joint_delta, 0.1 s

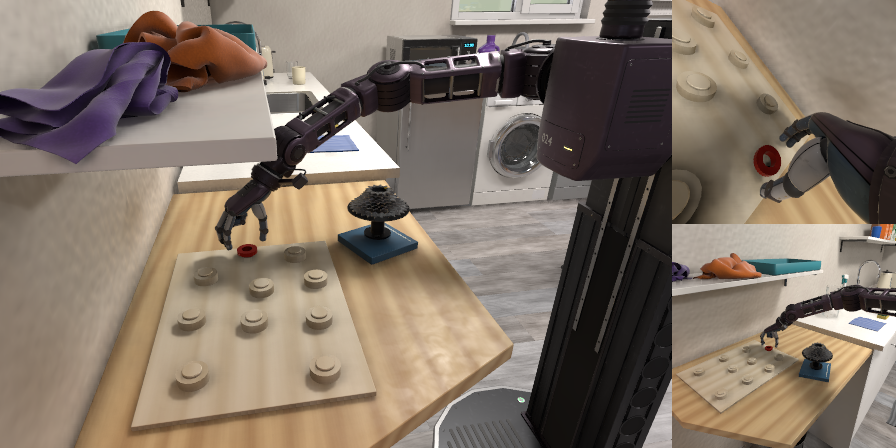R joints 86 20 -114 52 90 -30 20, 689 -101 918, 4 2 -100, 94 33 4, 57, tips 12 4 105, 20 74 106, 5 74 106, -8 33 56, -17 33 50. Torso joints 702. Base. Camera 643 704 1335, -15 -89 -44, -99 17 0

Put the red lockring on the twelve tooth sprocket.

R488489495494486510517495t501503500i500498500m500497500r500500500l500499500 B500500500
